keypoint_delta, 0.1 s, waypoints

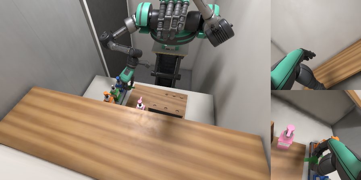R -90 674 559, 0 100 2, -65 2 -76, 19, tips 15 29 124, 23 63 126, 6 63 125, -10 43 56, -22 41 51. L 70 230 393, -14 87 -47, 24 49 83, 96, tips 15 12 123, 21 -106 124, 4 -106 125, -13 -107 122, -28 -104 102. Base. Camera 855, -6 78 62, 100 8 0

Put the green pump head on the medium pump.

R471487502491500490509499511t501508498i499496499m500496498r500500500l501499501 L500500500500500501500500500t500500500 B500500499
